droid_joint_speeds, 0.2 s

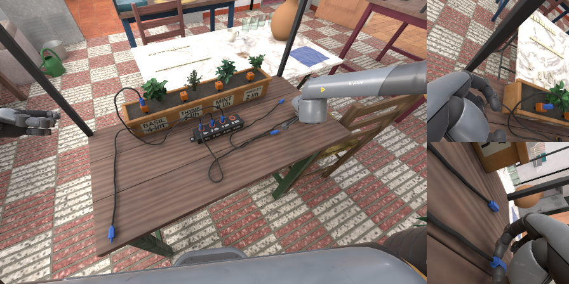R joints 92 76 -119 96 -151 46 -110, 618 -425 811, 17 -53 -83, 98 4 17, 2, tips 16 32 107, 25 57 109, 6 45 64, -13 42 57. L joints 107 130 -128 112 -38 43 -142, 467 349 1006, 17 -91 -38, -71 -38 60, 13, tips 17 -26 108, 26 -67 108, 6 -44 75, -13 -40 66. Torso joints 584. Base. Camera 124 -8 1330, 59 -6 -80, -10 -100 0

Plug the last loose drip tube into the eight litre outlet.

[0.26, 0.16, -0.05, 0.11, 0.35, -0.02, -0.10, 1.00, -0.003, -0.022, 0.008, 0.005, 0.020, 0.013, 0.000, 0.000, 0.000, -0.001, 0.006, -0.005, 0.00, -0.02, -0.04, 0.00, 0.01, -0.03, -0.03, 0.86, 0.000, 0.000, 0.000, 0.000, 0.000, 0.000, 0.000, 0.000, 0.000, 0.000, 0.000, 0.000, 0.011, 0.000, 0.000, 0.00]
